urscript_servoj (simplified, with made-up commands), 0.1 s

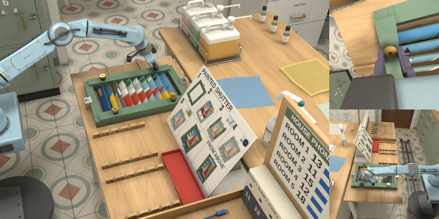R joints -21 66 -35 48 21 54 -18, 835 102 910, 46 -2 -89, -5 -100 0, 27. Torso joints 494. Base. Camera 329 -1312 1968, 28 69 -67, 93 -36 2
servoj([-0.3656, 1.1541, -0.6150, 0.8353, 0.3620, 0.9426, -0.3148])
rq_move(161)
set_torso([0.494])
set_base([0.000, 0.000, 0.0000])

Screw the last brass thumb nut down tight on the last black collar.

servoj([-0.3973, 1.2037, -0.7191, 0.7689, 0.3320, 1.0124, -0.1021])
rq_move(255)
set_base([0.000, 0.000, 0.0001])
